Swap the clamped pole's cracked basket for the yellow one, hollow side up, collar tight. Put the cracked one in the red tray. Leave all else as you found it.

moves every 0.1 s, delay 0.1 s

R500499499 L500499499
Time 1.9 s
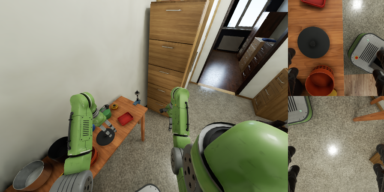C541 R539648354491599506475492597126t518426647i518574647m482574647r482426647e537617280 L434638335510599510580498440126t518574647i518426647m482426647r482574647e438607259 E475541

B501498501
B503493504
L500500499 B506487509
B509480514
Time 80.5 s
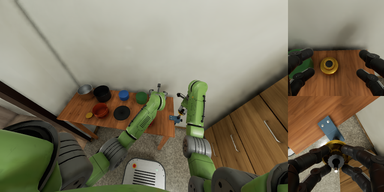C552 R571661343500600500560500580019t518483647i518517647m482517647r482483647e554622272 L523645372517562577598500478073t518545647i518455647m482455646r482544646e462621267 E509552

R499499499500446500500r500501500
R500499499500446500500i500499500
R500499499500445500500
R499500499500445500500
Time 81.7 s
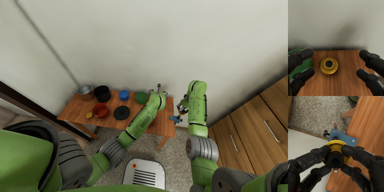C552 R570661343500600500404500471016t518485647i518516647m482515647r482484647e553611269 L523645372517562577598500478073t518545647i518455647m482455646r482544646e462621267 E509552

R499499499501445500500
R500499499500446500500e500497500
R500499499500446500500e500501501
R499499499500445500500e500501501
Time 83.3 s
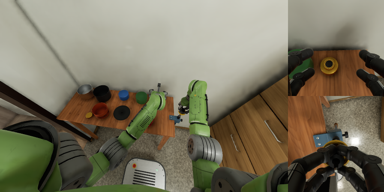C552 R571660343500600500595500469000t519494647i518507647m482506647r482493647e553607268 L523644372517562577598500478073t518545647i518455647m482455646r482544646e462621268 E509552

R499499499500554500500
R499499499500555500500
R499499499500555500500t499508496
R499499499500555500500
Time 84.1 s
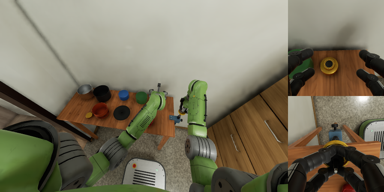C552 R570661343500600500468500405000t519497646i518504646m482503646r482497646e553615270 L523644372517562577598500478073t518545647i518455647m482455646r482544646e462621267 E509552

R499499499500555500500i500488494
R500499499500555500500
R500499499500555500500
R500499499500555500500e501503503
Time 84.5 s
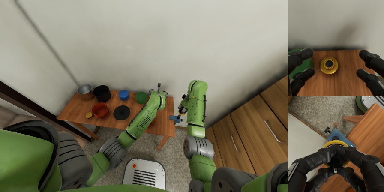C552 R570661343500600500408500460000t519497646i518504646m482503646r482497646e553620271 L523644372517562577598500478073t518545647i518455647m482455646r482544646e462621267 E509552

R499499499500555500500e500498502
R499499499500555500500e500498501
R500499499500555500500e500500501
R500499499500555500500e501500502
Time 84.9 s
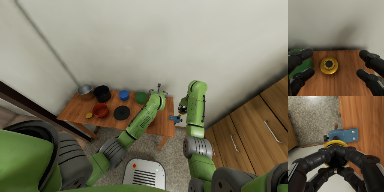C552 R570661343500600500409500541000t519496646i518504646m482503646r482497646e553621271 L523645372517562577598500478073t518545647i518455647m482455646r482544646e462621267 E509552

R499499499500555500500e500500501
R499499499500555500500e500499501
R499499499500555500500
R499499499500555500500e500500501 Le500501501
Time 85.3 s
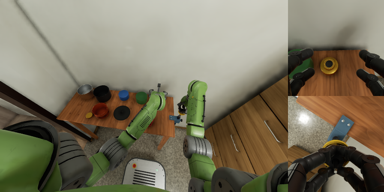C552 R571661343500600500469500595000t519496646i518503645m482503646r482496645e553621271 L523645372517562577598500478073t518545647i518455647m482455646r482544646e462621267 E509552

R499499499500555500500
R499499498500555500500e501504503
R499499499500555500500
R499499499500551500500
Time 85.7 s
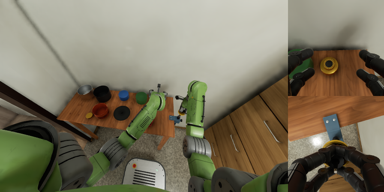C552 R570662343500600500549500587000t519497646i518503645m482503646r482497645e553623271 L523646372517562577598500478073t518545647i518455647m482455646r482544646e462622267 E509552

R499499499500532500500
hold
hold
R499498499500500500500t499507497i500491496m500489495r500509496
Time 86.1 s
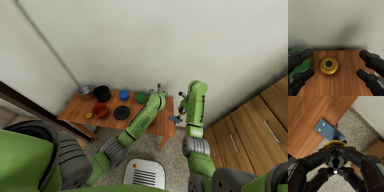C552 R570662343499600500585500553000t519497646i518503645m482503646r482497645e554625272 L523645372517562577598500478073t518545647i518455647m482455646r482544646e462622267 E509552

hold
R499499499
Rt499502498i500496497m500495496r500504497
R499499499500499499500t499494500i500505500m500505499r500495500
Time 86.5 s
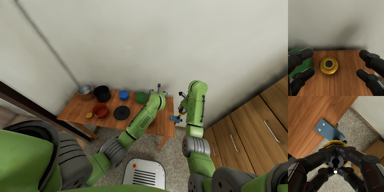C552 R571662343499600500585501553000t519497646i518504646m482503646r482496646e554625272 L523645372517562577598500478073t518545647i518455647m482455646r482544646e462622267 E509552

R499499499500498499500t499488501i500511501m500512501r500489501
R499498499500494500500t499487502i500513502m500513502r500487502
R499498499500476500500t500490501i500512502m500512502r500488502
R499499499500456500500t500497500i500506501m500506501r500494501
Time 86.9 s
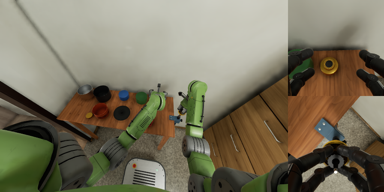C552 R570661343500600500582500557009t518487647i518512646m482512646r482488646e554625272 L523645372517562577598500478073t518545647i518455647m482455646r482544646e462622267 E509552

R499500499500447500500i500501500m500501500r500499500
R500500499500445500500t500502500
R500499499500445501500t500501500i500498500r500502500
R499499499500446501500
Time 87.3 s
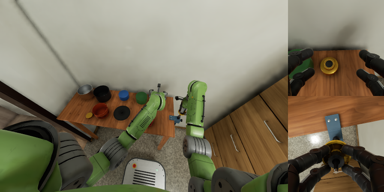C552 R571662343500600500522500598017t518484647i518517647m482517647r482483647e553622271 L523645372517562577598500478073t518545647i518455647m482455646r482544646e462622267 E509552

R499499499501446500500
R499499499501445500500
R499499499500445500500
R500499499500445500500
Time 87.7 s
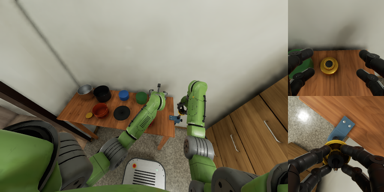C552 R570661343500600500443500582015t518484647i518515647m482516647r482484647e553618270 L523645372517562577598500478073t518545647i518455647m482455646r482544646e462622267 E509552

R500499499500445500500
R499500499500445500500
R499499499501446500500
R499499499501445500500
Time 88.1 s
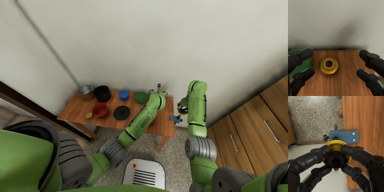C552 R571661343500600500401500513015t518484647i518515647m482516647r482485647e553614270 L523645372517562577598500478073t518545647i518455647m482455646r482544646e462622268 E509552

R499499499500445500500
R499499499500445500500
R500499499501445500500
R500499499501445500500
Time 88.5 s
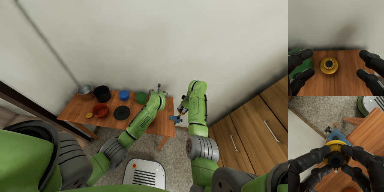C552 R570661343500600500424499435015t518484647i518515647m482516647r482485647e553611269 L523645372517562577598500478073t518545647i518455647m482455646r482544646e462622268 E509552

R499499499500446500500e500497501
R499499499500446500500
R499499499501445500500e500502501 Le501499501
R500499499501445500500t500503500i500496500m500496500r500504500
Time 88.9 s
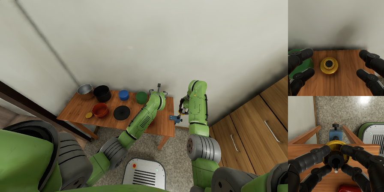C552 R570661343500600500497500400015t518484647i518515647m482516647r482485647e553608269 L523645372517562577598500478073t518545647i518455647m482455646r482544646e462622268 E509552

R500499499500445500500t500506500i500494500m500494500r500506500
R499499499500445500500i500494500m500494500r500506500
R499500499501445500500t500506499i500494499m500494499r500506499
R499499499501449500500t500506499i500494499m500494499r500506499
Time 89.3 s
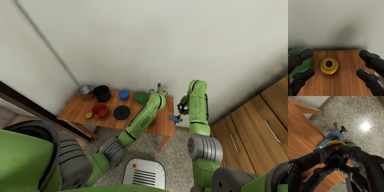C552 R571661343500600499572500431006t518489647i518511647m482512647r482489647e553606268 L523644372517562577598500478073t518545647i518455647m482455646r482544646e462621268 E509552

R500499499500469500500t500505500i500499500m500494500r500503500
Rt500501500i500496499m500497499r500504499e500515502
Rt500505498i500490496m500491496r500510496
R499499499500505500500t500509495i500485493m500487493r500515493
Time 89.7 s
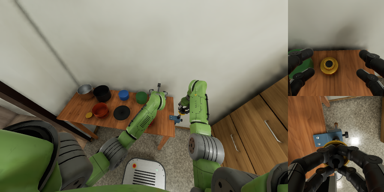C552 R571661343500600500596500472000t519493647i518508647m482507647r482492647e553605268 L523644372517562577598500478073t518545647i518455647m482455646r482544646e462621268 E509552

R499499499500525500500t500509496m500487494
R499499499500545500500
R499499499500553500500i500486494m500486494r500514494
R499499499500554499500
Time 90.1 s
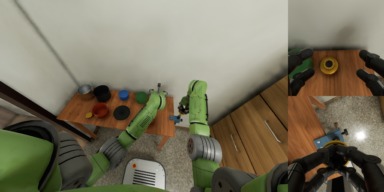C552 R570661343500600500580500440000t519494646i518506646m482506646r482495646e553608268 L523644372517562577598500478073t518545647i518455647m482455646r482544646e462621267 E509552

R499498499500555499500t499507497
R499499499500555500500
R499499499500555500500t499508496i500488494r500512494
R499499500500555500500m500488494
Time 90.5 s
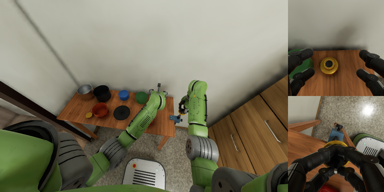C552 R570661343500600500510500401000t519496646i518503646m482504646r482497646e553612269 L523644372517562577598500478073t518545647i518455647m482455646r482544646e462621268 E509552

R500499500500555500500
R499499499499555500500
R499499499499555499500
R500499499500555499500
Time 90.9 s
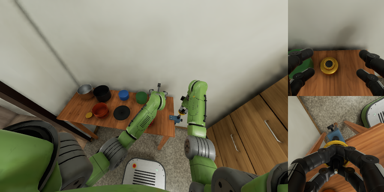C552 R570661343500600500433500426000t519496646i518503646m482504646r482498646e553617270 L523644372517562577598500478073t518545647i518455647m482455646r482544646e462621268 E509552

R500499499500555500500
R500499499500555500500
R499499499500555500500e500502503
R499499499500555500500e500498502
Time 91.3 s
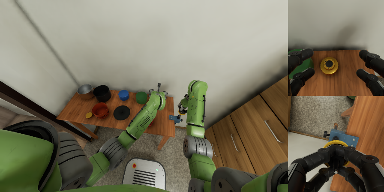C552 R571661343500600500400500500000t519496646i518503646m482504646r482498646e553621271 L523644372517562577598500478073t518545647i518455647m482455646r482544646e462621267 E509552

R500499499500555500500e500498502
R500499499500555500500e500499502
R499499499500555500500e500500502
R499499499500555500500e500500502
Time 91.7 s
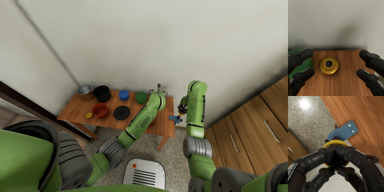C552 R571662343500600500433500574000t519496646i518503646m482504646r482498646e553622271 L523645372517562577598500478073t518545647i518455647m482455646r482544646e462621267 E509552

R499499499500555500500e500499502
R499499499500555500500e500499501
R499499499500555500500e500500500
R499499498500555500500e500500501
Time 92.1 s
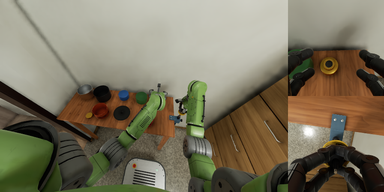C552 R570662343500600500510500599000t519495646i518503646m482504646r482497646e553622271 L523645372517562577598500478073t518545647i518455647m482455646r482544646e461621267 E509552

R499499499500555500500
R499499499500551500500
R499499499500532500500
hold
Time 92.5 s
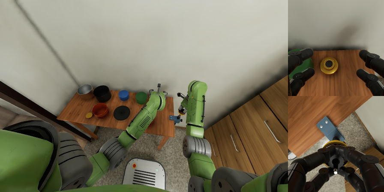C552 R570662343500600500579500561000t519496646i518503646m482504646r482498646e554623272 L523645372517562577598500478073t518545647i518455647m482455646r482544646e462621267 E509552

R499499499500502500500
hold
hold
R499499499500499500500
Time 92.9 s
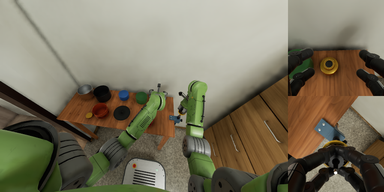C552 R571662343500600500585501553000t519496646i518503646m482504646r482498646e554624272 L523645372517562577598500478073t518545647i518455647m482455646r482544646e462621267 E509552

R499499499500498500500t499504498i500494496m500493496r500506496
Rt499495500i500504499m500503499r500495499
R499499499500495499500t499489501i500512501m500511501r500488501
R499498499501476500500t499488502i500513502m500512502r500486502
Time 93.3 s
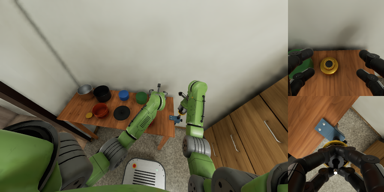C552 R570662343499600500584501554000t519496645i518503645m482504645r482497645e554624272 L523645372517562577598500478073t518545647i518455647m482455646r482544646e462621267 E509552

R499498499501456500500t500490501i500513502m500512502r500487502
R499499499500447500500t500496500i500506501m500506501
R499499499500445500500t500500499i500501500m500501500r500499500
R500499499500445500500t500502500
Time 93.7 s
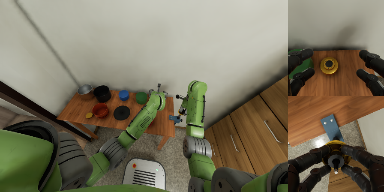C552 R570662343500600500543500590018t518483647i518517647m482517647r482483647e553622271 L523645372517562577598500478073t518545647i518455647m482455646r482544646e462621267 E509552

R500499499500445500500t500501500
R500499499500445500500r500501500
R499500499500445500500
R499499499501445500500
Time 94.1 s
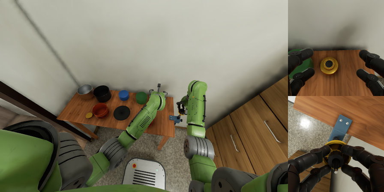C552 R571662343500600500461500592016t518484646i518516647m482516647r482484647e553618270 L523645372517562577598500478073t518545647i518455647m482455646r482544646e462621267 E509552

R499499499500445500500
R499499499500445500500
R499499499500445500500
R500499499500446500500
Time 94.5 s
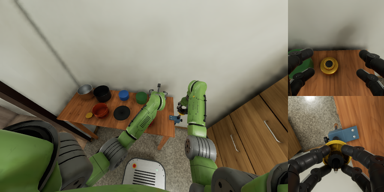C552 R570661343500600500406500533016t518484646i518516647m482516647r482484647e553614269 L523645372517562577598500478073t518545647i518455647m482455646r482544646e462621267 E509552

R500499499500445500500
R499499499501445500500
R499499499501445500500
R499499499500445500500
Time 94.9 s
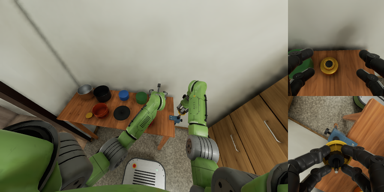C552 R571662343500600500412500452016t518484646i518516647m482516647r482484647e553611269 L523645372517562577598500478073t518545647i518455647m482455646r482544646e462621267 E509552

R499499499500445500500e500497501
R499499499500445500500e500500501
R500499499500445500500e500501501
R500499499501445500500e500501501
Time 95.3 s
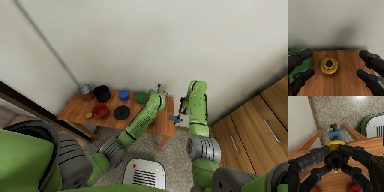C552 R570661343500600500477500403016t518484646i518516647m482516647r482484647e553609269 L523645372517562577598500478073t518545647i518455647m482455646r482544646e462621268 E509552

R499500499500445500500e500500500
R499499499500445500500e500501501
R499499499500445500500
R500499499500446501500
